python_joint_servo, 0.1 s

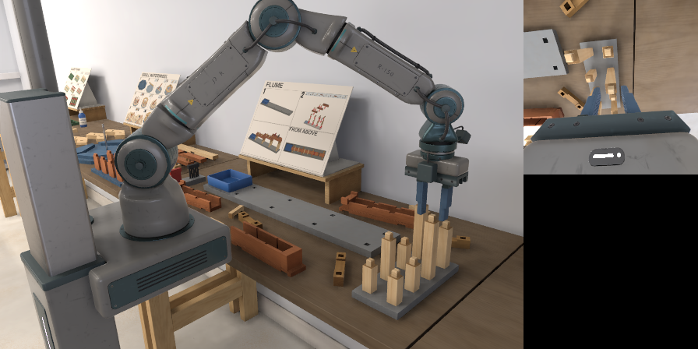R joints 41 43 -10 81 8 57 -52, 467 -437 172, 0 0 -100, -1 -100 0, 38. Torso joints 576. Base. Camera -329 -837 548, 61 73 -32, 75 -66 -5
arm.servo_j([0.713, 0.753, -0.170, 1.415, 0.139, 0.987, -0.907])
arm.gripper.move(0.038)
torso.move(0.576)
base.move(0.000, 0.000, 0.000)

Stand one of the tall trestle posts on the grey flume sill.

arm.servo_j([0.717, 0.790, -0.163, 1.434, 0.145, 0.930, -0.911])
